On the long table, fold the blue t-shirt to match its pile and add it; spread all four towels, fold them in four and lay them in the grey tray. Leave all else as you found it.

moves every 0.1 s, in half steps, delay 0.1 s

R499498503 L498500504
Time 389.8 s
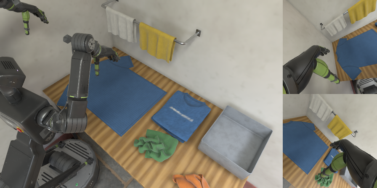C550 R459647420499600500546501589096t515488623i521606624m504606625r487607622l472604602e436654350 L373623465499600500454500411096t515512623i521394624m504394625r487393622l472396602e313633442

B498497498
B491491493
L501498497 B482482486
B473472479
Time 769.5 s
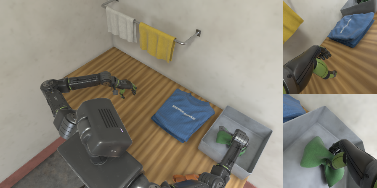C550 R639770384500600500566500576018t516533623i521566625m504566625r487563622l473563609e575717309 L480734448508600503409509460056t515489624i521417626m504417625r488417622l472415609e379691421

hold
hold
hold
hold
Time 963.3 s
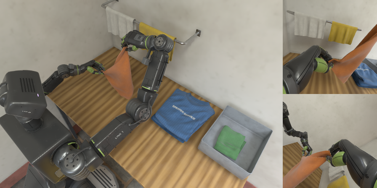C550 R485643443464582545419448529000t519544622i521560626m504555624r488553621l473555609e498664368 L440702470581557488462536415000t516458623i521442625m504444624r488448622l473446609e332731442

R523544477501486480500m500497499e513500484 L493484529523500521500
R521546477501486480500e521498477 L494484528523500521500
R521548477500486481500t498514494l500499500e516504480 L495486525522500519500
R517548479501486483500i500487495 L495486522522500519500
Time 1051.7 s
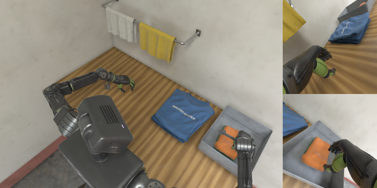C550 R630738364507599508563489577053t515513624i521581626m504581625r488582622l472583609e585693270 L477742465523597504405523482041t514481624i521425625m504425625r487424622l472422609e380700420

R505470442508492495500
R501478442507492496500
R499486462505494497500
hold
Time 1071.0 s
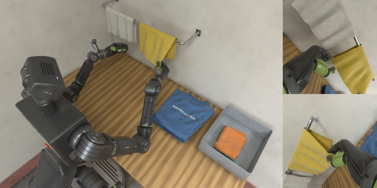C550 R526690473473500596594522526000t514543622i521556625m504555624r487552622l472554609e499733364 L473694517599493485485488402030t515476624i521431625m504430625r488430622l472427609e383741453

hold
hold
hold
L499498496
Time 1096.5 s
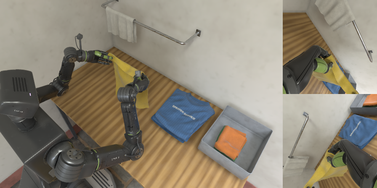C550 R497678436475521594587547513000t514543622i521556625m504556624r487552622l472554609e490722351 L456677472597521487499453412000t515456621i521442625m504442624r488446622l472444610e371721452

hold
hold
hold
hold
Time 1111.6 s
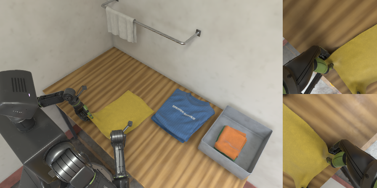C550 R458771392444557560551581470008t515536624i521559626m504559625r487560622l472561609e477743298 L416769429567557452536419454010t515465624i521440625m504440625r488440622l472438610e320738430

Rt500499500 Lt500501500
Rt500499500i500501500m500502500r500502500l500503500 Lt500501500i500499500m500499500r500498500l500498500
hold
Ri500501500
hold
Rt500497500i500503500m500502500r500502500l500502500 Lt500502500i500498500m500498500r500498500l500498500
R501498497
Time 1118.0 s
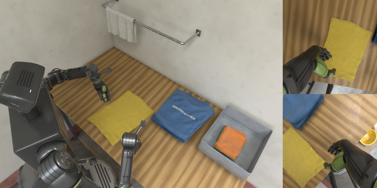C550 R483744376450566556568570478043t515518624i521576626m504576626r487576622l472578609e477728286 L445744447524567430490429430043t515482624i521424625m504424626r487424622l472422610e360722476

R499496513494482487500e524480515 L507496507513518498500
R499496513493480486500l500501500 L507496507513518498500l500499500
R495494515495478484500 L507496507516518499500
R495494515495478484500t500499500i500501500r500501500 L508496509516518499500i500499500m500499500r500499500
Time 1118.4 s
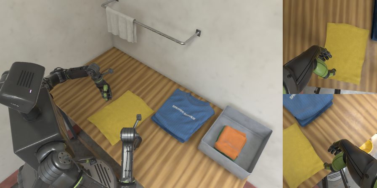C550 R483744378450573546576563485043t515518624i521576626m504576626r487576622l472579609e481725291 L446744449517573434481436425043t515482624i521424625m504424626r487424622l472421610e364721477

R494496516495478484500 L508494509516518499500
R494496516495478484500m500501500e519484521 L508494509518520498500t500501500
R494496516493476483500e520480520 L509496506518520498500
R491494515493474483500t500499500l500501500 L510496508518520498500i500499500r500499500l500499500
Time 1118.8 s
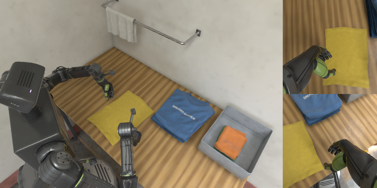C550 R482744382452582532586551498045t515517624i521577626m504577626r487577622l472579609e485722296 L448744452507582443468448421045t515483624i521423625m504423626r487423622l472421610e367719478

R489496517493476483500 L510496508518520498500
R489496517493474483500i500501500m500501500r500501500 L510496508519522500500t500501500m500499500
R488496518492472481500e518480527 L511496510519524500500
R488496518492474481500t500499500l500501500e523470523 L511496510519522500500t500501500l500499500
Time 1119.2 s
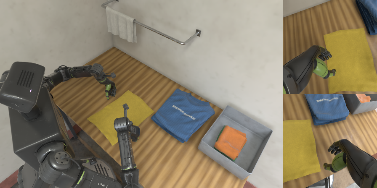C550 R480744385457588520590541512046t515516624i521577626m504578626r487578622l472580609e488719302 L450743454500588453456458421046t515484624i521423625m504422626r487422622l472420610e371718479

R488496518494474480500e519474526 L511496510519522497500
R485496517494472480500t500499500i500501500r500501500 L513496508519524497500t500501500i500499500m500499500r500499500
R484496515492472481500 L511496510521524499500
R484496515492472481500t500499500m500501500l500501500 L513496508521524499500t500501500l500499499
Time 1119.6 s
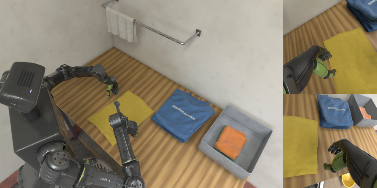C550 R478743389468594508591529529047t515516624i521578626m504578626r487579622l472581609e491715308 L453743457493594467442470425048t515484624i521422625m504422626r487421622l472420610e374716480

R482498516491470479500 L513498508521524499500r500499500
R482498516491470479500t500499500i500501500r500501500 L513498508521524499500t500501500i500499500m500499500
R481498515491470479500 L511496510521526499500l500499500
R480498513494472480500 L511496510521524499500
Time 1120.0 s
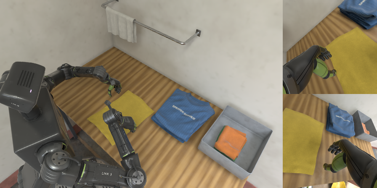C550 R475743392482598495586518548049t515515624i521579626m504579626r487579622l472581609e493713315 L456743460489598484428481433049t515485624i521421625m504421626r487421622l472419609e376715481

R487498509497484488500 L506498506513514498500
L502498499
hold
hold
hold
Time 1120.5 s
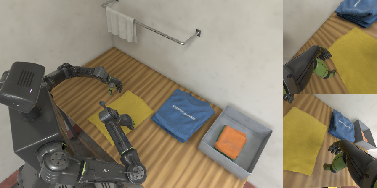C550 R474743393488599493583514554049t515515624i521579626m504579626r487580622l472581609e493712318 L457743461489599490424485437049t515485624i521421625m504420626r487421622l472418609e376714481

hold
R498498497 L498498497
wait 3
R492498503502484499500t500499500m500501500l500501500 L507496503502514499500t500501500r500499500
R484498508502468496500i500501500r500501500 L514496507503526498500i500499500m500499500l500499500
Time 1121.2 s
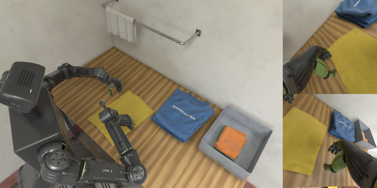C550 R473743394488599493581514557049t515515624i521579626m504579626r487580622l472581609e493712317 L457743461489599491421486440050t515485624i521421625m504420626r487420622l472418609e376714481

R478498510502462496500 L518498510502530496500
R474500512503462498500t500499500m500501500r500501500l501501500 L523500509501532494500t500501500r500499500
R473502513503464498500i500501500 L524502508501532494500
R473504513503464498500t500499500m500501500r500501500l500501500 L526502507501530497500t500501500i500499500m500499500r500499500l500499500
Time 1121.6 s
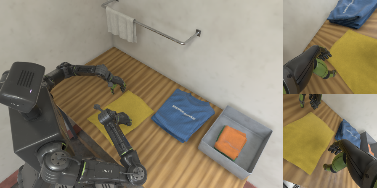C550 R468744397492599492562511578051t515514624i521580626m504580626r487580622l473583609e493711316 L462744464490599495409489460051t515486624i521420625m504420626r487419622l472417609e375713482

R471504514503464498500 L528504506501530497500
R471506514503466501500t500499500i500501500m500501500r500501500l500501500 L531504504501530494500t500501500i500498500r500499500
R470506512503466501500e501496502 L531506504501530494500
R470506512503466498500t500499500i500501500r500501500l500501500 L528506503499528496500t500501500m500499500r500499500l500499500
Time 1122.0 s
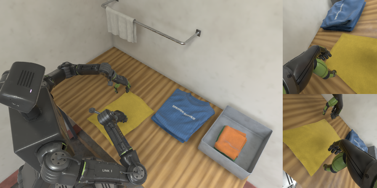C550 R462746401495600492536509593053t515513624i521581626m504581626r487581622l472584609e493711317 L470746466491600497402491485054t515487624i522418625m504419626r487418622l472416609e377713481

R470506512503468498500 L530506502501528497500
R470508512504468499500t500499500i500501500m500501500r500501500l500501500 L529506500501528497500t500501500r500499500
R472508511504468499500 L529506500501526494500
R471508510503468498500t500499500r500501500 L528508499501526494500i499499500m500499500
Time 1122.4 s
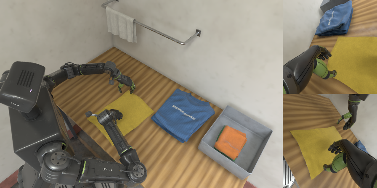C550 R456748404498600494512507599055t515512625i521582626m504582626r487582622l472585609e493712318 L476748466493600499400494505055t514488624i522418625m504418626r487418622l472415609e382713480

R472510509502470499500 L525508498501526497500
R475510509502472499500t500499500i500501500m500501500 L525506498501524497500t501501500r500499500l500499500
R477508508504472499500 L522508497501524497500
R477508508504472499500r500501500l500501500 L521508496501524497500t500501500i500499500
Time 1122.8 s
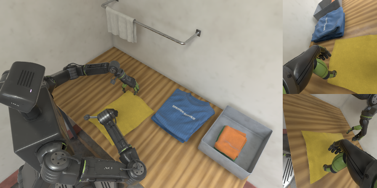C550 R450750406500600496490504599056t515511625i522582626m504583626r487583622l472585609e493712320 L482750466495600500403495524056t515489624i521418625m504417626r487417622l472414609e387714479

R478508507502474499500 L519506497501522497500t500501500
R480508506502474499500 L517506496501522497500
R482508505503476501500 L514508496501520497500
R483510504503476501500 L514508496501518497500
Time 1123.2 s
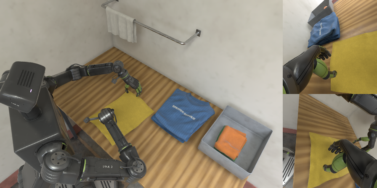C550 R447752408501600497474503596057t515511625i522583626m504583626r487584622l472586609e492712322 L485752466497600501408496538057t515489624i521417625m504417626r487417622l472414609e391714477

R483512504503476501500 L514508496499518498500
R483512504501478502500 L512510497499518498500
R483514504500480500500 L511512495499518498500
R486514504502480499500 L511512495501518497500e520496494
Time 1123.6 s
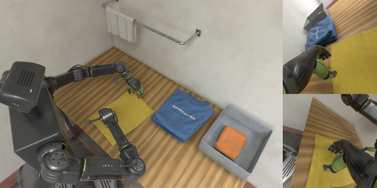C550 R443756410501600498456502590057t515511625i522583626m504583626r487584622l472586609e492713324 L488755466498600501415498552057t515489624i521417625m504417626r487417622l472414609e396715475

R488516503503480501500 L511512495501516497500
R487516502501480502500 L509512496499516498500
R487516502500480500500 L510512493499516498500
R487516502502480499500 L510512493499516498500
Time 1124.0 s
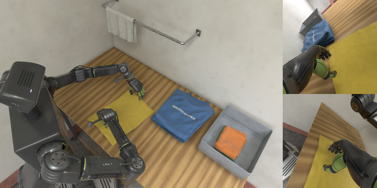C550 R440760411501600499443501582057t515511625i522583626m504583626r487584622l472586609e491714327 L491759465499600500422499562057t515489624i521417625m504417626r487417622l472414609e400714473

R488516500503482501500 L509514496500514500500
R488516500501482502500 L508514495500514500500
R488516500501482502500 L508514495501514497500
R489514502502484499500 L508512495501514497500
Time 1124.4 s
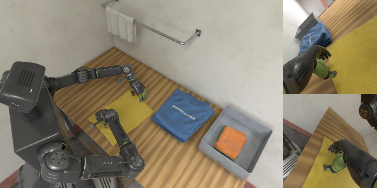C550 R438764411500600500432500573057t515511625i522583626m504583626r487584622l472586609e490715328 L493762465500600500429500570057t515489624i521417625m504417626r487417622l472414609e404715471

R493508500502490499500
hold
L499498498
hold
R499500498
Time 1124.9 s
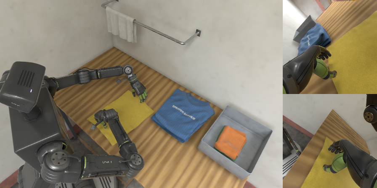C550 R437764412500600500430500571057t515511625i522583626m504583626r487584622l472586609e490715329 L494763464500600500430500572057t515489624i521417625m504417626r487417622l472414609e406715470

R500508500 L499506498
R500516500 L499514498
R502518499 L498520497
R503520501 L498518497
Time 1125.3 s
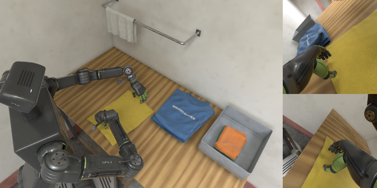C550 R438767412500600500430500571057t515511625i522583626m504583626r487584622l472586609e489717329 L494766464500600500430500572057t515489624i521417625m504417626r487417622l472414609e406716469

R503520501500502500500 L498518497
R502520499e498502501 L499518498
R502520499 L499520498
R503518501500500500500 L499516498
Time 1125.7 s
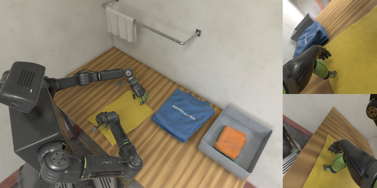C550 R438773412500600500431500572057t515511625i522583626m504583626r487584622l472586609e488718329 L494771464500600500430500572057t515489624i521417625m504417626r487417622l472414609e406717468

L499510498
R499502498
hold
L498496497
hold
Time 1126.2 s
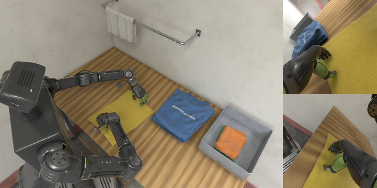C550 R438774412500600500430500572057t515511625i522583626m504583626r487584622l472586609e488718329 L494772464500600500430500572057t515489624i521417625m504417626r487417622l472414609e407718467

hold
R499500498 L499500498
R499502498 L499502498
L498504497
R499500498 L498504497
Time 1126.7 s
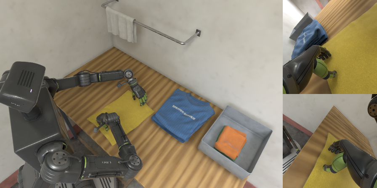C550 R438775412500600500430500572057t515511625i522583626m504583626r487584622l472586609e488719329 L493773464500600500430500572057t515489624i521417625m504417626r487417622l472414609e407718467

R499502498 L501504497
Rt501499500 L501504497
L499504498
R501502497t501501500m500499500r501495500l500495500 L499504498t500498500i500501500r500504500l501505500
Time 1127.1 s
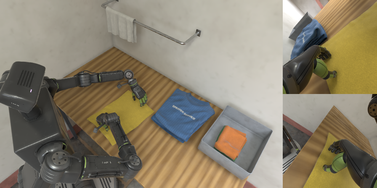C550 R438775412500600500430500572057t515511624i522583626m504582626r487584622l472586609e488719329 L494774464500600500430500572057t515490624i521417625m504417625r487417622l472414609e407718467

Rt501507499i499497499m500497499r501493500l500493500 L499504498t500492500i500504500m500502500r500506500l501507500
R499504498t501514499i499494499m500496499 Lt500486499i500507500m500504499
Rt501518498i499491499m500495499l500497500 L498506497t501483498i500509499m500505499
Rt500512499m500495500r500497500l500497500 Lm500505500r500503500l500503500
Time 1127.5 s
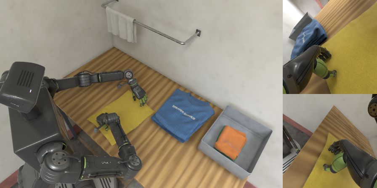C550 R438775413500600500430500572047t515518624i521579625m504580625r488577622l472579609e488719329 L494774464500600500430500572047t515482624i521421625m504420625r487422622l473421609e407718467

Rt500505500m500495500r500495500l500495500 Lt500494499i500505500m500505500r500505500l500505500
Rm500496500r500495500l500494500 Lt500499500r500505500
Rt500497500i501500500m500499500r500498500l500498500 L497504499t499503501i500500501m500502500r500502500l500501500
Rt500493501i501502501m500502501r500503500l500503500 Lt499507501i500498500m500499500r500497500l500496500
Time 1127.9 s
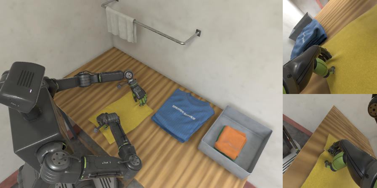C550 R438775413500600500430500572034t515526623i521574625m504574625r488572622l472574609e488719329 L494774464501600500430501572034t516475623i521426625m504425624r487427622l473426609e407719466

Rt500490501i500504501m500504501r500506500l500507500 Lt499510502i500496501m500497501r500495500l500494500
Rt500490501 Lt499510501i500496500r500495500
Rt500491501i500504500m500503500 Lt500509501i501496500m500497501
R501504497t500493501m500502500 Lt500508501
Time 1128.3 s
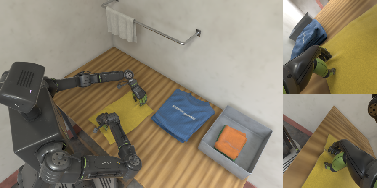C550 R438775413500600500430500572044t515518624i521577626m504577625r488578622l472580609e488719329 L494774464501600500430500572043t515481624i521423625m504423625r487422622l473420609e407718466

Rt500494501m500502500 Li501497500
Rt500499500m500501500r500496500l500495500 Lt500502500i500499500r500504500l500503500
Rt500508499i500496500m500498500r500495500l500494500 Lt500493499i500503500m500501500r500506500l500506500
Rt501516497i500492499m500496499 Lt501485498i499508500m500504500
